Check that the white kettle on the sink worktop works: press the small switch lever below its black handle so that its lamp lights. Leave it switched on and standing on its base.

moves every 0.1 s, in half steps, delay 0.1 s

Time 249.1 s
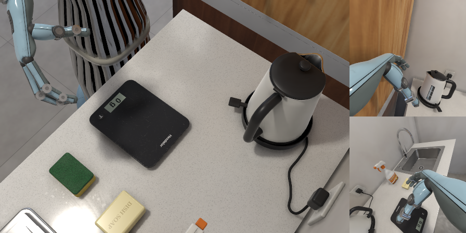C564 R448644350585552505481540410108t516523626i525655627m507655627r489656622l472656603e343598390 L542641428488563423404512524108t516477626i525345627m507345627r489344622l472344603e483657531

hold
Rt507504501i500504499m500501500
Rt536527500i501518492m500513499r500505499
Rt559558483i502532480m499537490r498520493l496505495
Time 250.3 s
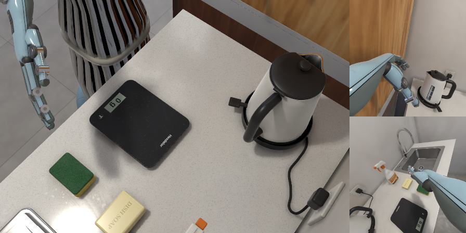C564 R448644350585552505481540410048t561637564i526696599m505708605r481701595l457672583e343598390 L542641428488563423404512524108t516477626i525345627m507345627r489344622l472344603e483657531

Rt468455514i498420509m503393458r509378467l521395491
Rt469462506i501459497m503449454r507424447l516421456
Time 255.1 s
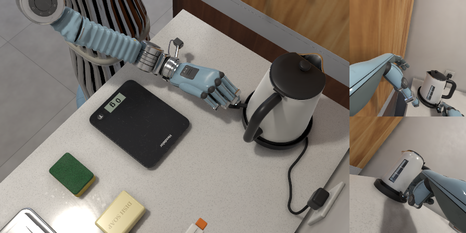C564 R532705364556579474565439455000t523581583i519590628m507569582r490563572l478561563e423646393 L542641428488563423404512524108t516477626i525345627m507345627r489344622l472344603e483657531

hold
hold
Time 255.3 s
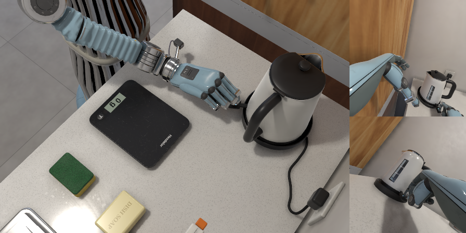C564 R532705364556579474565439455000t523581583i519590627m507569582r490563572l478561563e424646394 L542641428488563423404512524108t516477626i525345627m507345627r489344622l472344603e483657531

R493484504
R484462508
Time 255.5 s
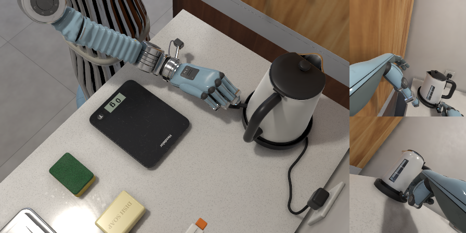C564 R532705364556579474565439455000t523581583i519590628m506569582r490563572l478561563e424646394 L542641428488563423404512524108t516477626i525345627m507345627r489344622l472344603e483657531

R469442513i501500500
R452432521e422486467
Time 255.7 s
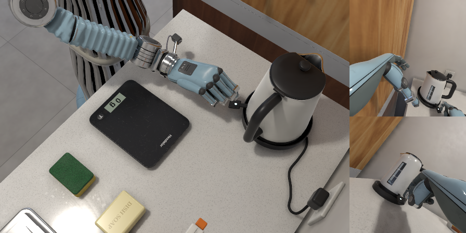C564 R530699365556579474565439454000t523581583i519590628m506569582r490563572l478561563e419646392 L543641428488563423404512524108t516477626i525345627m507345627r489344622l472344603e483657531

R438430528m499500500e414480469
R429434532e413478476
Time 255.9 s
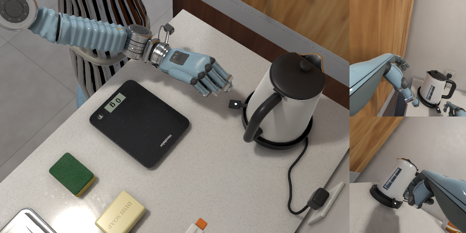C564 R524692368555579474565439454000t523581583i520590628m506569582r490563572l478561563e410644388 L542641428488563423404512524108t516477626i525345627m507345627r489344622l472344603e483657531

R429444532e421480483
R433454531e430480489
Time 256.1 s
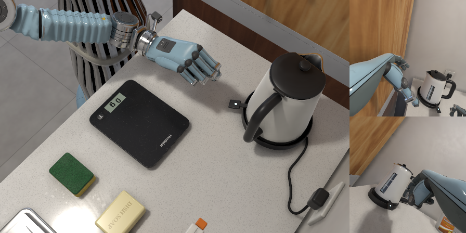C564 R516685371555579474565440454000t523581583i520590628m506569582r490563572l478561563e400642385 L542641428488563423404512524108t516477626i525345627m507345627r489344622l472344603e483657531

R445466524
R460476519
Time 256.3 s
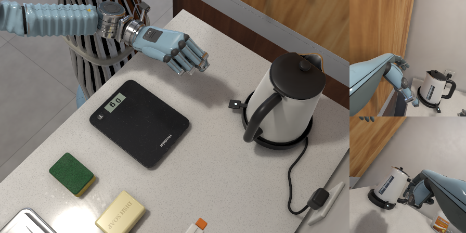C564 R509680374555579474565440454000t523581583i520590628m506569582r490563572l478561563e392640384 L542641428488563423404512524108t516477626i525345627m507345627r489344622l472344603e483657531

R478488511
R493496504
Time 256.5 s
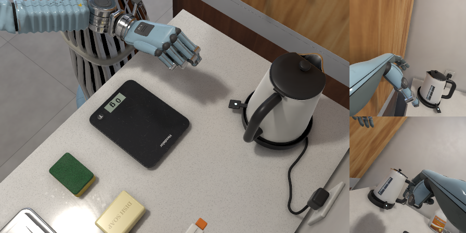C564 R505678376556579474565439455000t523581583i520590628m506569582r490563572l478561563e387638384 L542641428488563423404512524108t516477626i525345627m507345627r489344622l472344603e483657531

Ri499500500m501500500
hold
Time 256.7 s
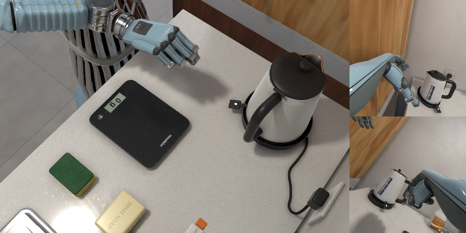C564 R505678376556579474565439455000t523581583i520590628m506569582r490563572l478561563e387638384 L542641428488563423404512524108t516477626i525345627m507345627r489344622l472344603e483657531

hold
Rt500500506i498509503m500501504r500500501
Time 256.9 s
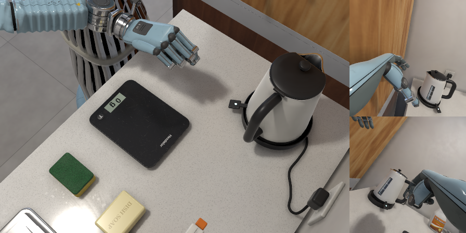C564 R505678376556579474565439455000t523581583i519590628m507569582r490563572l478561563e387638384 L542641428488563423404512524108t516477626i525345627m507345627r489344622l472344603e483657531

Rt498490529i498527506m499508521r499502512l501499507
Rt495466543i502549503m498543543r498526543l501506533
